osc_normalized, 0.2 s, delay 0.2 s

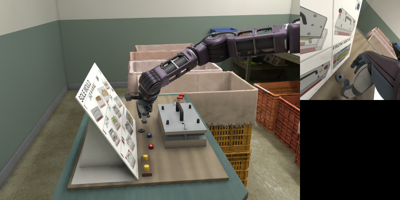R 628 -173 54, 0 1 -100, 46 -89 -1, 21, tips 14 16 91, 14 63 92, 5 36 62, -8 34 55, -18 33 50. Base. Camera 367 758 483, 22 -91 -34, -97 -23 -2

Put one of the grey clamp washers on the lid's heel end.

[-0.002, 0.002, -0.018, -0.007, 0.001, -0.010, 0.48, 0.000, 0.000, 0.000, 0.000, 0.000, 0.000, 0.000, 0.000, 0.000, 0.000, 0.000, 0.000, 0.000, 0.000, 0.000, 0.000, 0.000, 0.000]
